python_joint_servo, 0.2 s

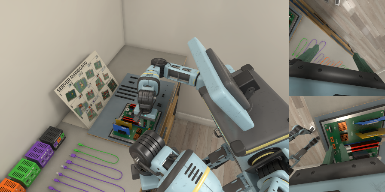R joints 115 46 -79 117 -89 98 10, 452 -193 91, 0 0 -100, 87 -49 0, 21. L joints 155 33 -102 83 119 -101 50, 526 200 299, 0 0 -100, 0 100 0, 110. Torso joints 376. Base. Camera 585 462 947, -14 -71 -69, -98 18 0
right.servo_j([2.009, 0.801, -1.382, 2.037, -1.559, 1.713, 0.174])
right.gripper.move(0.021)
left.servo_j([2.705, 0.581, -1.788, 1.455, 2.070, -1.766, 0.867])
left.gripper.move(0.110)
torso.move(0.376)
base.move(0.000, 0.000, 0.000)

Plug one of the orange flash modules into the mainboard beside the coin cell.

right.servo_j([1.992, 0.980, -1.351, 2.121, -1.538, 1.722, 0.080])
